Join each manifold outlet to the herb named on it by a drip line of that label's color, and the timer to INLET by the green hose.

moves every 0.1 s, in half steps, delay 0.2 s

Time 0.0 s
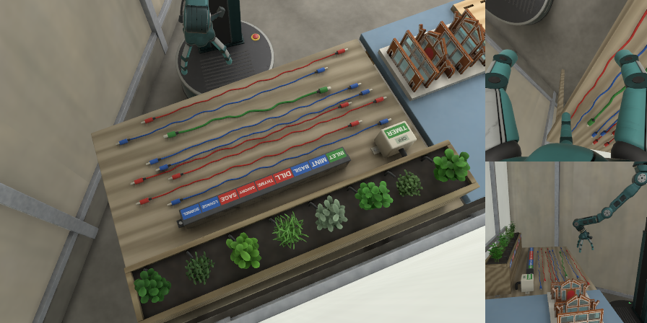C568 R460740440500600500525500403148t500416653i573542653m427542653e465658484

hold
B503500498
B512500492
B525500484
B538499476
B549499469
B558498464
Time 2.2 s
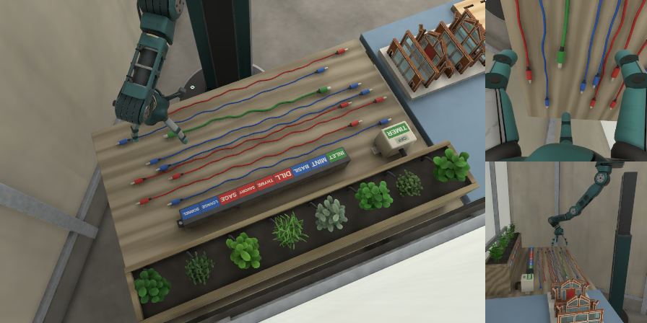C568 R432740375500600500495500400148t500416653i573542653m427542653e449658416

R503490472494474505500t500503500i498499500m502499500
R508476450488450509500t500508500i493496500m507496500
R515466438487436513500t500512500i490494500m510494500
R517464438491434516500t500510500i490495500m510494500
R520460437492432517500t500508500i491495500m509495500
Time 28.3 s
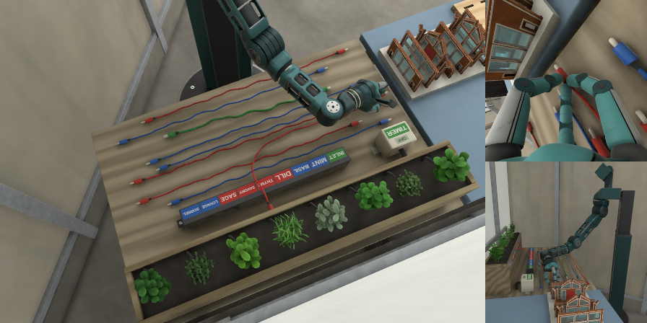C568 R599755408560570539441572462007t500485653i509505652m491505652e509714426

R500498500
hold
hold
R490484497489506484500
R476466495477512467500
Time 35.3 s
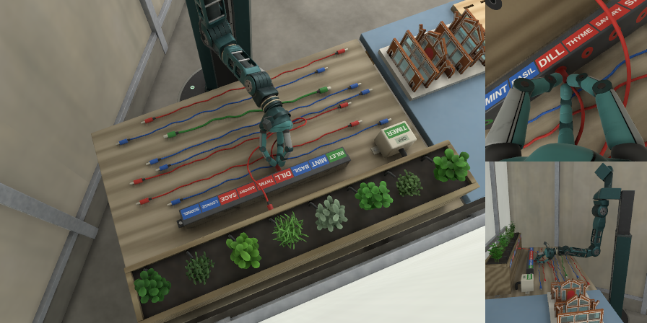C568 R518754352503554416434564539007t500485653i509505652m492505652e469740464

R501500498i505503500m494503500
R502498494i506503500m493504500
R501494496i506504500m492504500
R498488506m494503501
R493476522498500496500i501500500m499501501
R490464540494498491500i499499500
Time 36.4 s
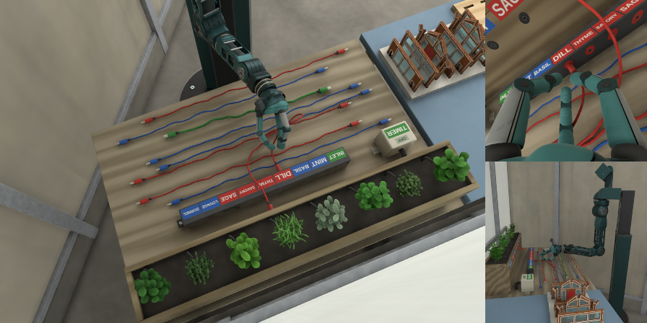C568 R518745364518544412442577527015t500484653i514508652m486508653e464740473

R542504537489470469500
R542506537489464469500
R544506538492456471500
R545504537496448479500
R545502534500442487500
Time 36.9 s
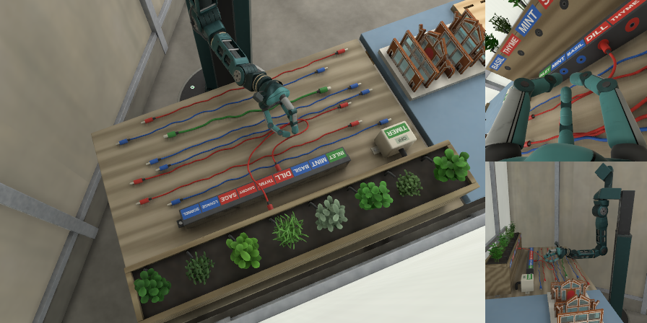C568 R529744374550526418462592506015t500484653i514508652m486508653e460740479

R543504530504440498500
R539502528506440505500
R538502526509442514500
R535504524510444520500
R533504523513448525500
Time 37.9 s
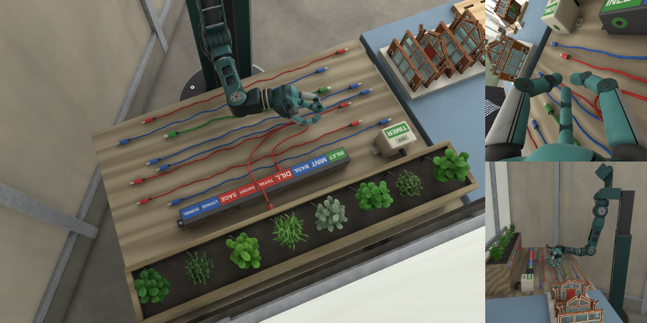C568 R550747391587549496451586482015t500484653i514508652m486508653e470739455

R537512528513470533500
R534510528512478524500
R520508520507488513500
hold
hold
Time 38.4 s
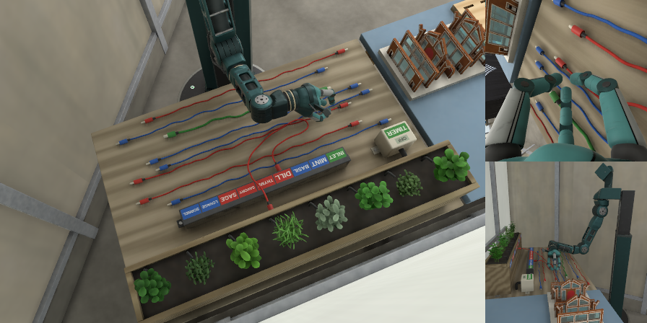C568 R558750398568569525435572476015t500484653i514508652m486508653e479734439

hold
hold
R530506510500504500500t500497500i502501500m498501500
R557512521500506500500i503502500
R572516527500508500500
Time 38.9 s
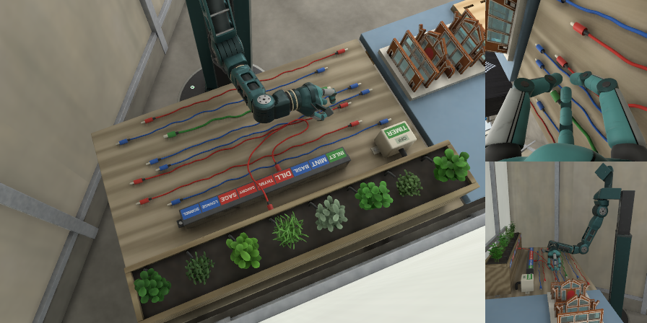C568 R558751399567570525435572476015t500484653i514508652m486508653e480733439

R567516524500510500500
R548524519
R529530512
R512526504
R504516498
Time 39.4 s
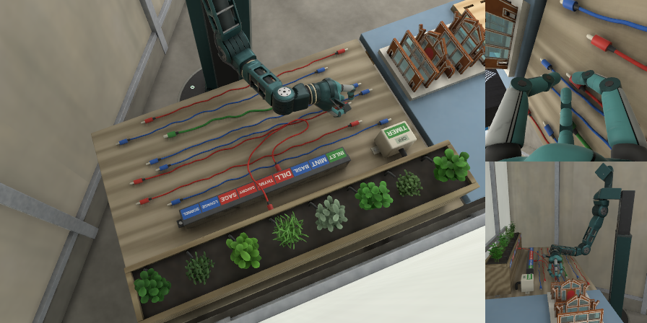C568 R574756404568570521433571480021t500481653i517510652m484509653e485734442

R504506488
R507502478
R509500472
R508500473
R496502482
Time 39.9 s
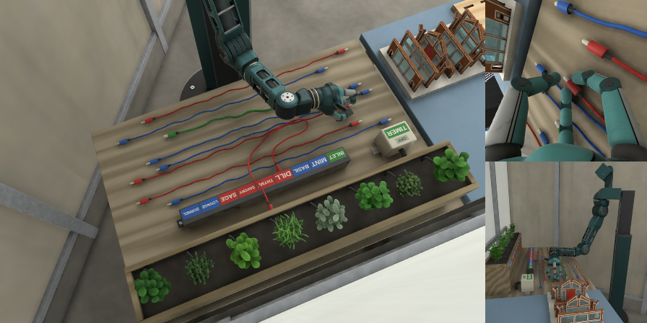C568 R576759402568570521433572480021t500481653i517510652m484509653e486733441

R482506491
R473508499
R473506499
R482504501
hold
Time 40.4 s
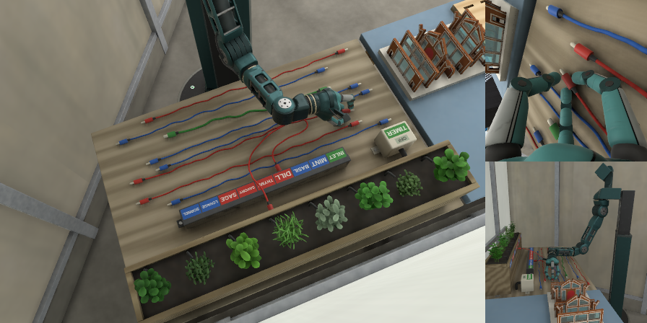C568 R573760399569570521433572480021t500481653i517510652m484509653e486732438

Ri500500501m499501500
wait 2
R498506499500500500500
R497508500
R497508500m498501501
Ri502501501
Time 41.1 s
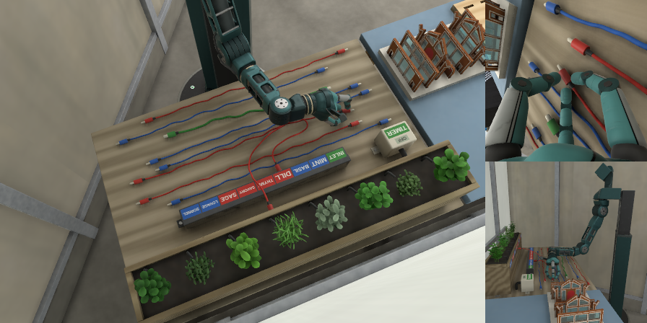C568 R571760398569569521434572480019t500482653i515509652m484509652e485732439

hold
Ri503502501
Rt500501500i491495499m510495499
Ri480489492m519489493
hold
Ri488494495m512495495
Ri489495495m512495495
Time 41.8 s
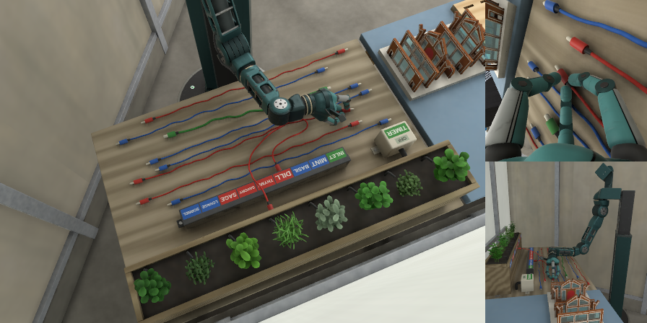C568 R571761399569570521433572480010t500482653i509505652m491505652e485732439

Ri489495494m512496494
Ri489495494m512496494
hold
hold
R503504500
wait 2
R501488498
R497470498
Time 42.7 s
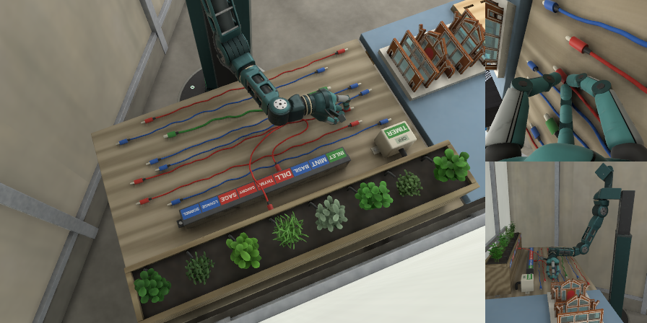C568 R571761399569570521434572480008t500482653i509505652m491505652e485732439

R491448496
R485438496
R490454497
R496482499
hold
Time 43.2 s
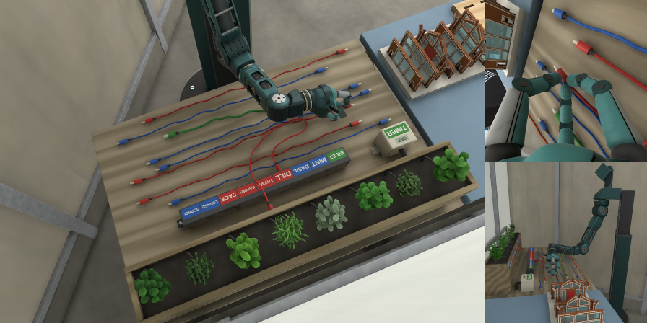C568 R569752398569570521433572480008t500482653i509505653m491505653e484732439

hold
R492482491491510486500
R482464484482520471500
R475456481479528461500
R476460479481530463500
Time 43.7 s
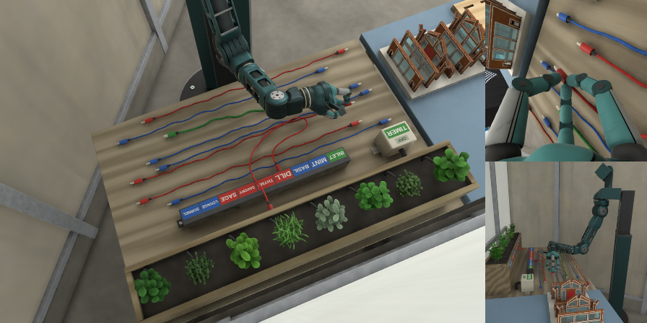C568 R568750398569569521434572480008t500482653i509505653m491505653e483733439

R478466476482532464500
R479468471487534465500
R476474469490538467500
R473478467490542470500
R474484465492544474500
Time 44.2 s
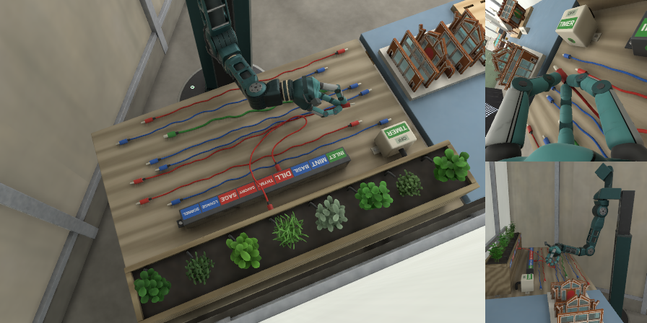C568 R563738390590542487456588481008t500482653i509505653m491505653e474738453

R474490462496546479500
R473494457498548483500
R470494454498550489500
R470494450502550497500
R470492447505550504500
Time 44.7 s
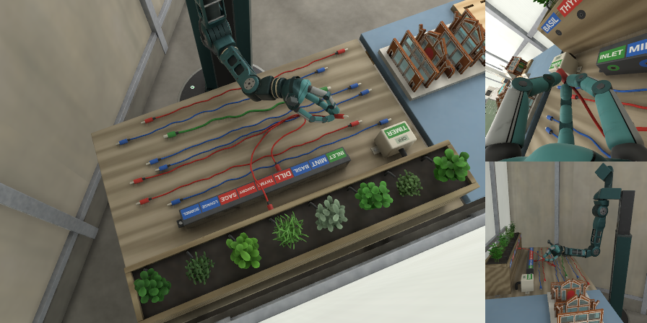C568 R556733379584522451470595491008t500482653i509505653m491505653e469740464

R468492443507548510500
R468492440511544516500
R468492443514540518500
R471490445512536517500
R468490446514534518500
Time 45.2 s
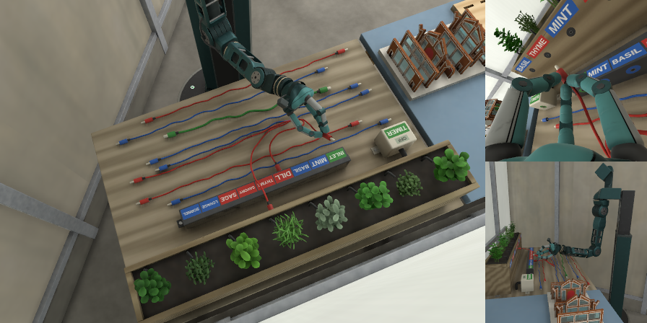C568 R547732365556528422466593509008t500482653i509505653m491505653e470740464

R469490441517534518500
R467492432521532521500
R465494420525530527500
R471500420527522531500
R479504426527516528500
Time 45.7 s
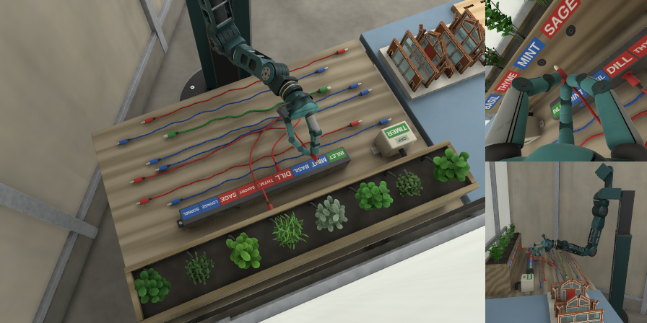C568 R538730349525546415458584534008t500482653i509505653m491505653e478738454

R487508437520508520500
R492508451513504513500
R497508475
R499502492
hold
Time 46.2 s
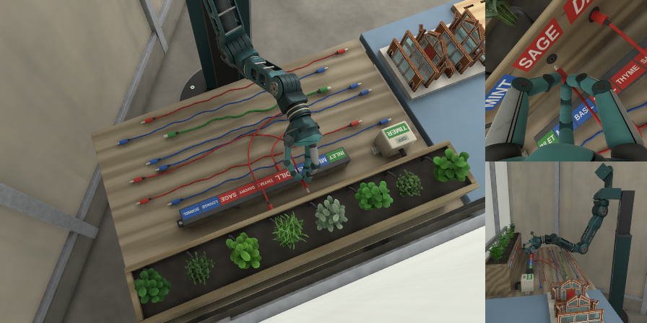C568 R533732332503565424447566554008t500482653i509505653m491505653e488731437

hold
hold
hold
R500500493499498502500
R503500487497496500500
R505498484498496499500
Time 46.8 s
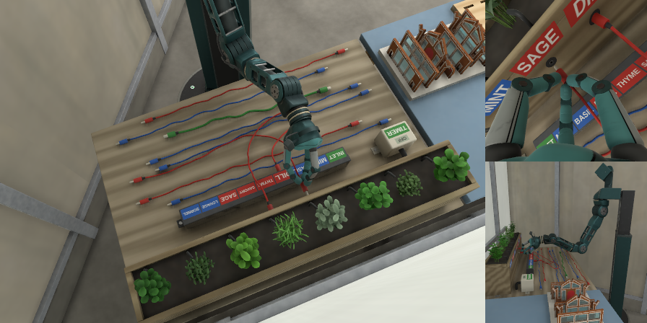C568 R533733331503565424447565554008t500482653i509505653m491505653e488730436

R507500485
R507500485
R507500485
hold
hold
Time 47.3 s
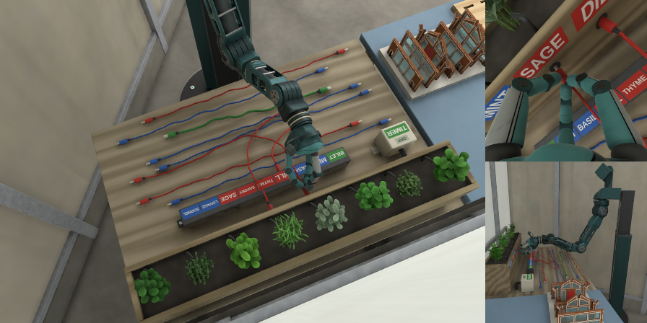C568 R534733328504565424446565553008t500482653i509505652m491505653e489729433

hold
hold
R502502494
R504500488
R506500482
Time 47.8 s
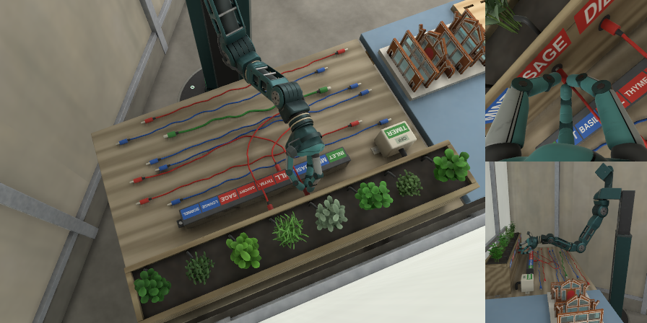C568 R535733327504565424446565553008t500482653i509505652m491505652e489728433

R507498478
R509498474
R511500473
R510502470
R508502473
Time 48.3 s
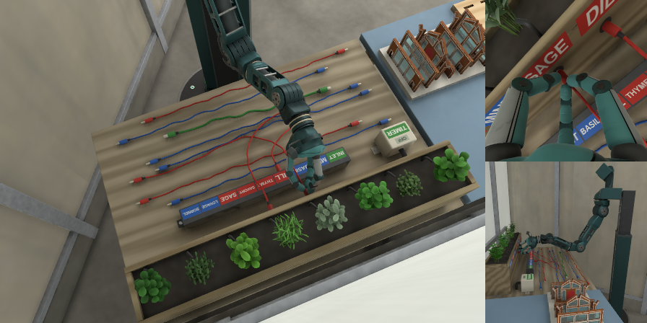C568 R535732326504565424446565553008t500482653i509505652m491505652e490727431

R506500479
R503500490
R500500500
R499502504
R498502506
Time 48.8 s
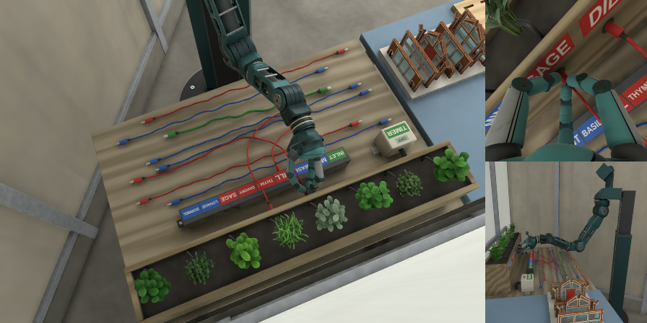C568 R535732325504565424446565553009t500482653i509505652m491505652e490727430

hold
hold
hold
R500500497i507504500m492504500
R502500491i509505500m491505500
R501494496i509505500m491505500
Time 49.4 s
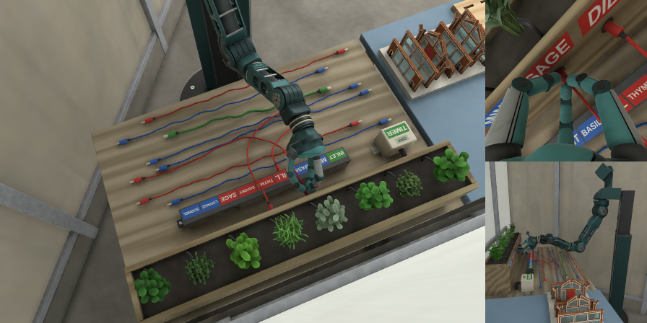C568 R535732325505564424446566552008t500482653i509505652m491505652e490728432

R498488506498500499500
R490476523490500493500i500500501m500500501
R484466541482500484500i498499500m502499500
R479454560471498475500
R482452577466494469500
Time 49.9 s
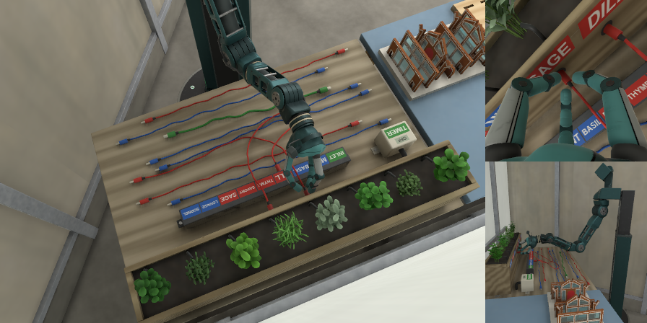C568 R535730326506563422447568551022t500482653i517510652m483510652e489728433

R501472594466482469500
R524496604471470473500
R536516598477466477500
R535520582483468479500
R534524574486466482500
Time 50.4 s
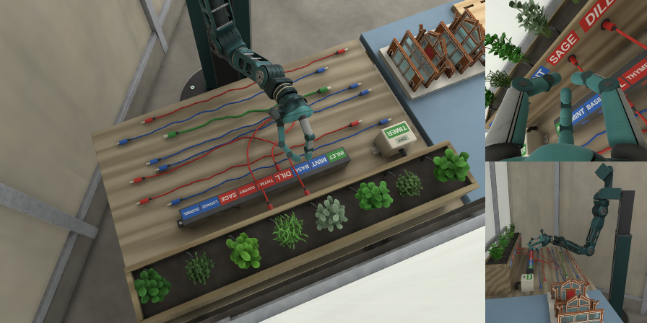C568 R533721343524540411462588529019t500482653i515509652m485509652e477738453

R535524572488464483500
R538526579489458484500
R541526584490450487500
R540526583492444494500
R541524579496442502500
